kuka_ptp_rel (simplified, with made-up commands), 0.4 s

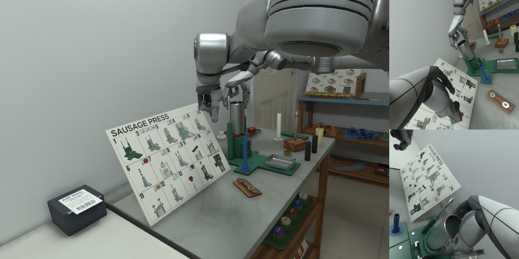R joints 78 42 -64 106 63 -69 46, 681 1 976, 0 0 -100, 81 59 0, 51, tips 13 17 134, 26 85 136, 6 83 135, -11 47 60. L joints 88 92 -83 124 99 -45 7, 583 303 1001, 0 0 -100, -71 70 0, 11, tips 17 -31 122, 18 -70 123, 7 -47 80, -11 -43 71. Torso joints 630. Base. Camera 146 897 1202, 63 -72 -30, -77 -64 -7

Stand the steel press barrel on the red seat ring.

R: PTP_REL {A1 -0.52, A2 0.18, A3 0.21, A4 -0.43, A5 0.45, A6 0.61, A7 -0.56}
R: GRIP(36.3)
